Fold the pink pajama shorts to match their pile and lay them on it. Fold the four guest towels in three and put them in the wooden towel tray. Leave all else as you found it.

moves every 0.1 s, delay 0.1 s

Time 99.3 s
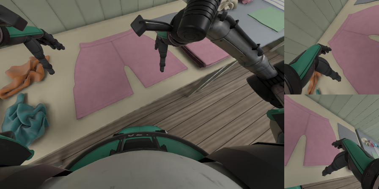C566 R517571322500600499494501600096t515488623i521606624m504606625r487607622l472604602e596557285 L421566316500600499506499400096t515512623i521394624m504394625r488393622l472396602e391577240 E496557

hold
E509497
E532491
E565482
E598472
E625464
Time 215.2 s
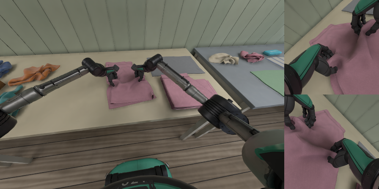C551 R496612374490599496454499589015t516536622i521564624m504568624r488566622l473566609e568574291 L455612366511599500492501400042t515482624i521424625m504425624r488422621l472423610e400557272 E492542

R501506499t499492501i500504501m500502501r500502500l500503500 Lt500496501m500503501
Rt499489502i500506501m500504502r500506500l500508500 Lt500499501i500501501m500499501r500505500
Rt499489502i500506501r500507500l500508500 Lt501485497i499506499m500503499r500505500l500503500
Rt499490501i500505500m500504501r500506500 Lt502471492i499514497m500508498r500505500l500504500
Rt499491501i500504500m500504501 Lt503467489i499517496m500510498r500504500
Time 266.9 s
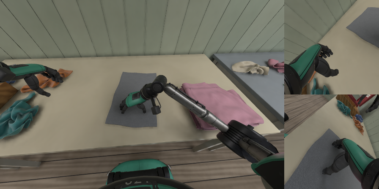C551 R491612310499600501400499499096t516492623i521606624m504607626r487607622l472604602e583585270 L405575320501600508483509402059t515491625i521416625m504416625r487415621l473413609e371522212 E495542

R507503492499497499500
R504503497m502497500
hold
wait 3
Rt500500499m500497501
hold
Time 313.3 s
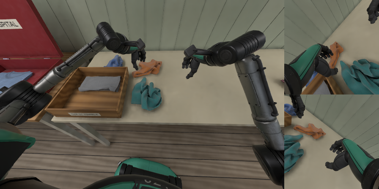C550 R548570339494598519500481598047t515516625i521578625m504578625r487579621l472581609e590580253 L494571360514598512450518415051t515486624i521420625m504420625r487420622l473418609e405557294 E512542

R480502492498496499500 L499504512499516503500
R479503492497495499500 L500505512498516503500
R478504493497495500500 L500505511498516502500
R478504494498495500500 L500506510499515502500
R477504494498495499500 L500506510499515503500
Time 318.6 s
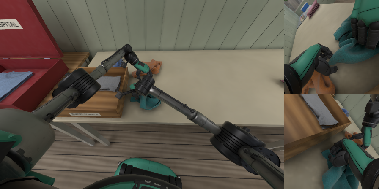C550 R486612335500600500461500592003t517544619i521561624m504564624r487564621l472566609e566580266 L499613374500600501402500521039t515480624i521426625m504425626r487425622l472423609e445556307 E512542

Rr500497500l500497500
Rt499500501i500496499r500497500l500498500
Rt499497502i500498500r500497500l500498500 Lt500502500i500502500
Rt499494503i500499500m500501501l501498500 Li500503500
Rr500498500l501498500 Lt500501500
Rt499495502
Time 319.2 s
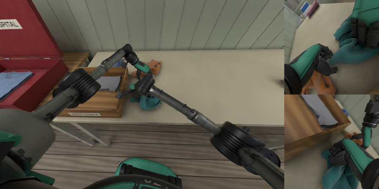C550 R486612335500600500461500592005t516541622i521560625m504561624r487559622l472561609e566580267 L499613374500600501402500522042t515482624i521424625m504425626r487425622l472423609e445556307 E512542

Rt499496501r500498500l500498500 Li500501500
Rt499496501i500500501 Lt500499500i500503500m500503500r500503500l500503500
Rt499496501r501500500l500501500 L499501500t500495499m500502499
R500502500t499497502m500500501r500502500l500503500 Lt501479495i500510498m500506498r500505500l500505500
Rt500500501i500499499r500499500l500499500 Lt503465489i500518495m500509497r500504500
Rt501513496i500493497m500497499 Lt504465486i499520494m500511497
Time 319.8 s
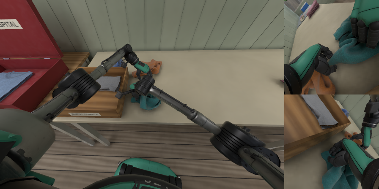C550 R486612335500600500461500592008t515537623i521559625m504561625r487558622l473561609e566580266 L499613374500600501402500522023t516469622i521432624m504430624r487429622l472427609e445556306 E512542

Rt503523490i499487495m500494497r500497500l500497500 Lt502479492m500509499r500505500l500505500
Rt503522490i499487496m500494498 Lt501490497i500509498m500506500r500506500l500507500
Rt504528484i499483493m501493497 Li500510498m500505500r500507500l500507500
Rt504529484i499482493m501493498l500499500 L500499500t502489496i500513497m501506499r500506500l500506500
Rm501493497r500498500 Lt502487494i499514496m501507498r500505500l500505500
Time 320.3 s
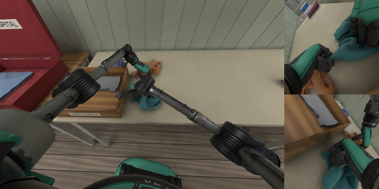C550 R486612335500600500461500592000t516543622i520557624m504557624r487556622l472557609e566580266 L499613374500600501402500521001t517454618i521438624m504438624r487438622l472436609e445556306 E512542

Rt505529483i500482492m500492497l500499500 Lt501489495r500504500
Rt505530483i501481492l500498500 Lt501487495i499514496m500507498l500503500
Rr500498499 Lt502481490i500518494m500509497r500502500
Rm501492497 Lt503479489i500519493m500510496
Lt503478488i499520492m500511496r500502500l501502500
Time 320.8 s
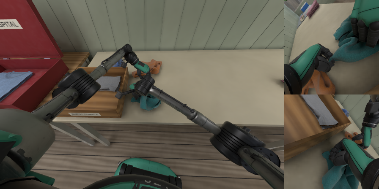C550 R486612335500600500461500592000t514543622i517557624m503557624r487554622l472555609e566580266 L499613374500600501402500521000t517455620i521439625m504440625r487443622l472441609e445556306 E512542

Rm501492497 Lt502477488r500502500
Ri503480492 Li499520492m501510496l500502500
Li500521492r500502500l500502500
Rt506531483l500499500 Lt503476487i499522491m501511495
Rm502491496r500498500
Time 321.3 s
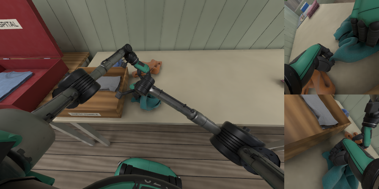C550 R486612335500600500461500592000t514543622i516556624m503556624r487553621l472555609e566580266 L499613374500600501402500521000t517454620i521439625m504441625r487445622l472444609e445556306 E512542

Rt506532482 Ll500501500
Ri503480491 Lr500501500
Rt506532482
hold
Ri499479491l500499500
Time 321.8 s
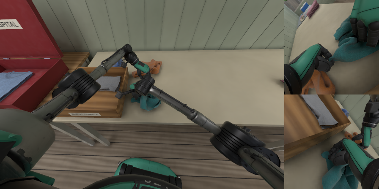C550 R486612335500600500461500592000t516543623i521556625m504555624r487552622l472554609e566580267 L499613374500600500402500522000t515454620i516439625m503442625r487447622l472445609e444556307 E512542

hold
R500497499 L500495500500499500500
R501492499 L501489500
R502484499500499500500 L501482499500498500500
R503477499 L501476498500497500500i504523491
R504475498 L501474498500497500500
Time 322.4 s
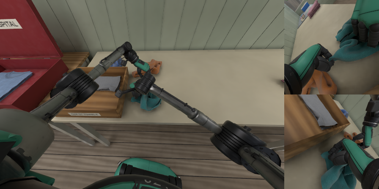C550 R486609334500600500461500592000t516543623i520556625m504555624r487552622l472553609e566580267 L499609374500600500402500520000t515454620i516439625m503442625r487447622l472445609e442556306 E512542

R504475498500499500500r500499500 L501474499499497499500
R506476499501498500500 L500475499499496498500t501476486m501510496r500501500l500501500
R507476499502497501500 L499476500499494497500
R509477499503497501500 L499476500500494497500t500475486
R509477498503498501500 L499476500500494497500i495523491
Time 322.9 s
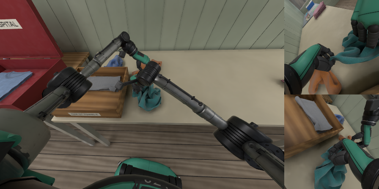C550 R489596334499600502458498591000t516543623i520556625m504555624r487551622l472553609e568576269 L499596373502600500401502512000t520454620i524439626m503445624r487448622l472446609e437555306 E512542

R511476498503498501500m500492496 L500476500500494497500
R512477498502497502500 L499478500499494496500i498525490r500501500l500501500
R510481499502497501500 L500482500499496497500t503475486m502508496
R507487499 L499488501500497498500
R504493499501500501500 L500493501500498499500
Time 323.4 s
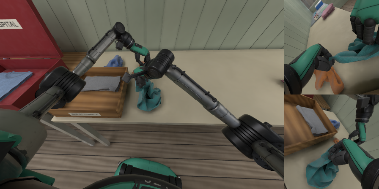C550 R494585333497600507454493589000t516543623i520557625m503554624r487551622l472553609e574574269 L499584373508600500400508502000t517453620i515438626m503447624r487448622l472447609e432554306 E512542

Ri500478490 L499497500
R500500500500500500500
hold
hold
hold
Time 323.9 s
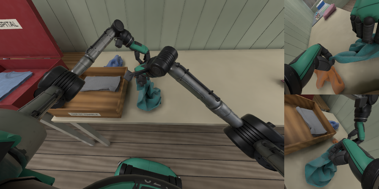C550 R495583333496600508454492588000t515543623i519557625m503554624r487551622l472553609e574574269 L499582374509600500400509501000t518453620i516437626m504446624r487449622l472447609e432553306 E512542

hold
R504493500501499501500 L499493500501497499500
R508485501502499501500e509494501 L497485501501495498500e489497499
R513476502503499502500 L494477501501493496500
R515471502504498502500 L494472501501491495500
R517470503504498502500 L494470501501490495500
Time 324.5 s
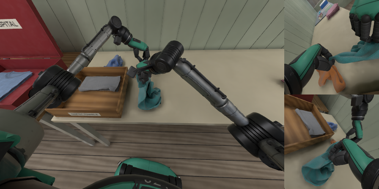C550 R498577334494599510453488588000t515543623i519557625m503554624r487551622l472553609e577571269 L498577374512599502401512495000t518453620i516437626m504446624r487449622l472447609e428552306 E512542

R517469503504498503500 L495470501501490495500
R518469504504498503500 L495470501501490495500
R518470505505498502500 L496471500501490495500
R518470506505498502500 L496470501501490494500
R518471506504498503500 L497471500501490495500
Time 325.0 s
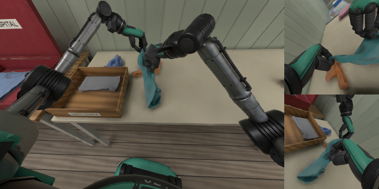C550 R507561336489598518451479585000t515543623i519557625m503554624r487551622l472553609e583567269 L496561375520598506405521477000t518452620i516437626m504446625r487449622l472447609e421551304 E512542

R517472506504498503500 L498471500501490495500
R518472507505498502500 L499472499501490495500
R518471507505499502500 L498472499502490495500e489493497
R518472507505500503500 L499472499503490495500
R518472507505502503500 L500472498503490495500
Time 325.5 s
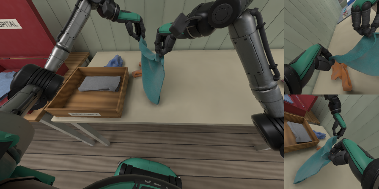C550 R516546340485596525449470581000t515544622i519557625m503554624r487551622l472553609e587562269 L495547375527595513413530461000t518452620i516437626m504446625r487449622l472447609e417548303 E512542

R519473508506503503500 L501474498504491494500
R518474509506504503500 L502473498505491494500
R518474510506504503500 L502474498504491495500
R519473511506504503500 L503473498504491495500
R519474512506504503500 L504474497505491495500
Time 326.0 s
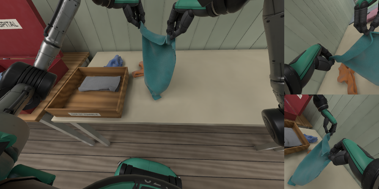C550 R526532345481591536455459580000t515544622i519557625m503554624r487551622l472553609e590558270 L496532375533591524424541449000t518452620i516437626m504446625r487449622l472447609e413546303 E512542

R519474512507504503500 L504474497505491495500
R519475513507504503500 L505475497504491495500
R519475513506504503500 L506475497504491495500
R519475514506504503500 L507475497505491495500
R519475515506504503500 L508476497505491495500
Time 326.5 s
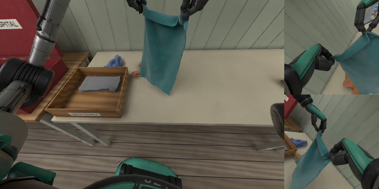C550 R536519352479586547463449577000t515544622i518557625m503554624r487551622l472553609e592554270 L498519374536586537437552442000t517452620i516437626m504446625r487449622l472447609e414543303 E512542

R519476515506504503500 L508476496505491495500
R519476516506504503500 L508476496505491495500
R519477516507504503500 L509477496504492495500
R515482513505503502500 L508481496503493495500
R511487509504502502500 L505487497503495497500
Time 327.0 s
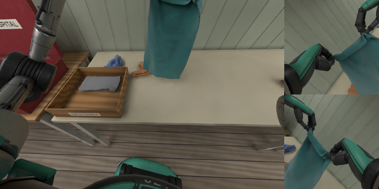C550 R546506361478579557471439574000t515544622i518557625m503554624r487551622l472553609e592549272 L503506373537579550452562438000t517452620i516437626m504446625r487449622l472447609e417540305 E512542

R505493504
R501498501501501500500m501494497 L500498500
L500499500
hold
hold
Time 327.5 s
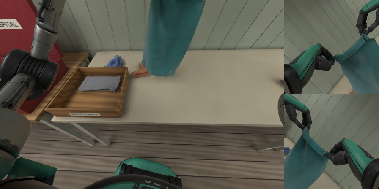C550 R549503364479577560474436572000t515544622i518557625m504549621r487551622l472553609e592547273 L504503373536576553456564437000t517452620i516437626m504446625r487449622l472447609e419539306 E512542

hold
hold
R500500499 L500500500500499499500
hold
R501499499 L500499499500500500500
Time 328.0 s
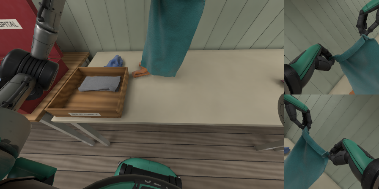C550 R549503363479577560474436572000t515544622i518557625m504549621r487551622l472553609e592547273 L504503373536576553457565437000t517452620i516437626m504446625r487449622l472447609e419539306 E512542

hold
R500499499
L499500500
hold
hold
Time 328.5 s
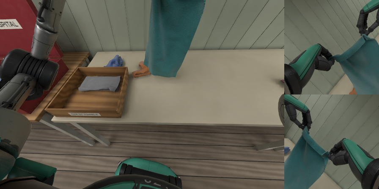C550 R549503363479577560474436572000t515544622i518557625m504549621r487551622l472553609e592547272 L504503373536576553457565437000t517452620i516437626m504446625r487449622l472447609e419539306 E512542

hold
E494487
E483461
E469429
E459408
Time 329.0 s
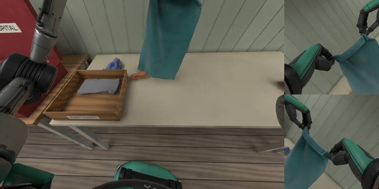C548 R546504364477577560472436572000t515544622i518557625m504549621r487551622l472553609e591548274 L501504372535576554458565436000t517452620i516437626m504446625r487449622l472447609e417540304 E511539

E459408
E469430
hold
hold
hold
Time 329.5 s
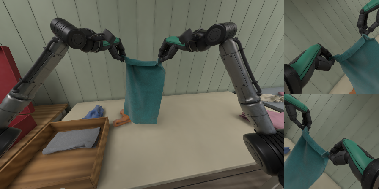C525 R521513366467577555460436566000t515544622i518557625m504549621r487551622l472553609e581558286 L475513367525576559470565430000t517452620i516437626m504446625r487449622l472447609e405550285 E501516

hold
hold
hold
hold
hold
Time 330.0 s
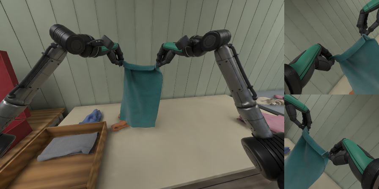C524 R520513367467577555460436565000t515544622i518557625m504549621r487551622l472553609e581558286 L474513367525576560470565430000t517452620i516437626m504446625r487449622l472447609e405550284 E500515

hold
hold
hold
hold
hold
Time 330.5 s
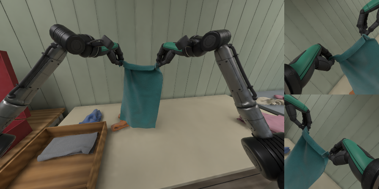C524 R520513367467577555460436565000t515544622i518557625m504549621r487551622l472553609e581558286 L474513367525576560470565430000t517452620i516437626m504446625r487449622l472447609e405550284 E500515

hold
hold
hold
hold
B500495502
B501486504
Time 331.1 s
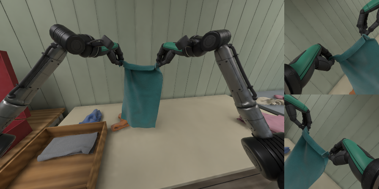C524 R520513367467577555460436565000t515544622i518557625m504549621r487551622l472553609e581558286 L474513367525576560470565430000t517452620i516437626m504446625r487449622l472447609e405550284 E500515

B501475507
B501465510
B502456514
B503449516
B503444517
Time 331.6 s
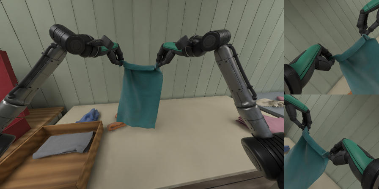C524 R520513367467577555460436565000t515544622i518557625m504549621r487551622l472553609e581558287 L474513367525576560471565430000t517452620i516437626m504446625r487449622l472447609e405550284 E500515

B503439519
B503436520
B503435520
B503436519
B503439519
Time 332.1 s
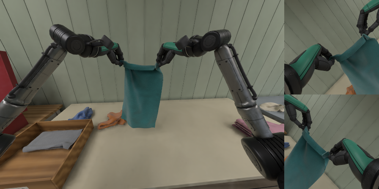C524 R520513367467577555460436565000t515544622i518557625m504549621r487551622l472553609e581558287 L474513367525576560470565430000t517452620i516437626m504446625r487449622l472447609e404550284 E500515

B503443518
B503449516
B502457513
B501466510
B501476507
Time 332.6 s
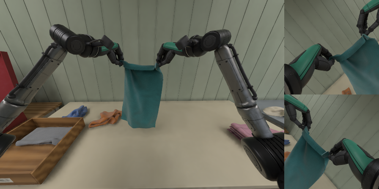C524 R520513367467577555460436565000t515544622i518557625m504549621r487551622l472553609e580558286 L474513367525576560470564430000t517452620i516437626m504446625r487449622l472447609e404550284 E500515

Rt505532481 B501486504
Rt506529483
hold
hold
Rl500499500 L500499499
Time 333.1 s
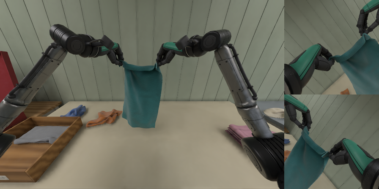C524 R520513367467577555460436565000t514547621i518558626m504549621r487551622l472553609e581558286 L474513367525576560470565430000t517452620i516437626m504446625r487449622l472447609e404550284 E500515

hold
hold
hold
hold
hold
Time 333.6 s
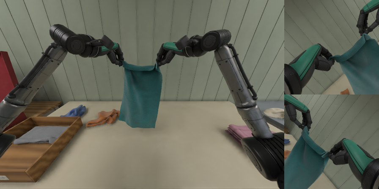C524 R520513367467577555460436565000t514547621i518558626m504549621r487551622l472552609e581558286 L474513367525576560470565430000t517452620i516437626m504446625r487449622l472447609e404550284 E500515

hold
hold
hold
hold
hold
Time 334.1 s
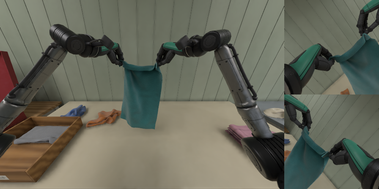C524 R520513367467577555460436565000t514547621i518558626m504549621r487551622l472552609e581558286 L474513367525576560470565430000t517452620i516437626m504446625r487449622l472447609e404550284 E500515

E500507
E500529
E500556
E500575
E500572
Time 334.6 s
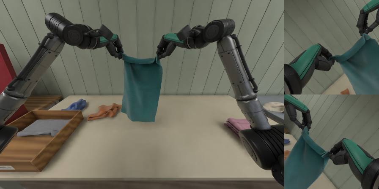C529 R520511367467577555460436565000t514547621i518558626m504549621r487551622l472552609e581556287 L474511367525576560470565430000t517452620i516437626m504446625r487449622l472447609e405548284 E500520

E500549
hold
hold
hold
hold
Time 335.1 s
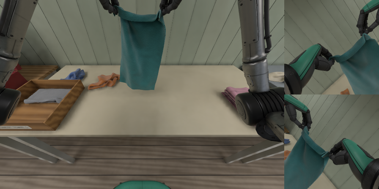C543 R520505369467577555460436565000t514547621i518558626m504549621r487551622l472552609e581550289 L474505369525576560470565430000t517452620i516437626m504446625r487449622l472447609e405542287 E500535

hold
hold
hold
hold
hold
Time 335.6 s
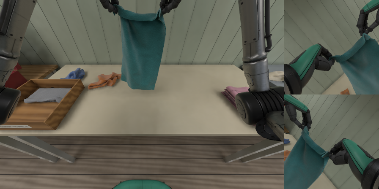C543 R520505369467577555460436565000t514547621i518558626m504549621r487551622l472552609e581550289 L474505369525576560470565430000t517452620i516437626m504446625r487449622l472447609e405542287 E500535

hold
hold
hold
hold
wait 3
R500500510 L500500510
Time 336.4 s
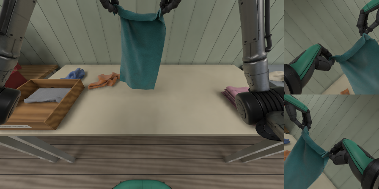C543 R520505369467577555460436565000t514547621i518558626m504549621r487551622l472552609e581550289 L474505369525576560470565430000t517452620i516437626m504446625r487449622l472447609e405542287 E500535

R501500522501501501500 L501500522501499500500
R502500533502502501500 L502501533502498499500
R502501539502502501500 L502501540502498499500
R502502541502502501500 L501501541502498499500
R501502540503502501500 L501501540503498499500
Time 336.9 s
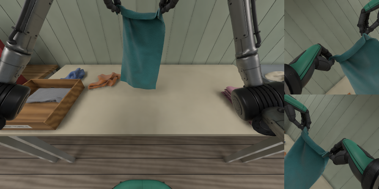C543 R521505382467576556461435565000t514547621i518558626m504549621r487551622l472552609e577547291 L475506382524575561472566430000t517452620i516437626m504446625r487449622l472447609e410541290 E500535

R501502537503502501500 L501503537503498499500
R502502535503502502500 L500503535503498499500
R502503533503502502500 L500503534503497499500
R501504532503502501500 L501504532503497499500
R501505530503502501500 L501505530503498499500
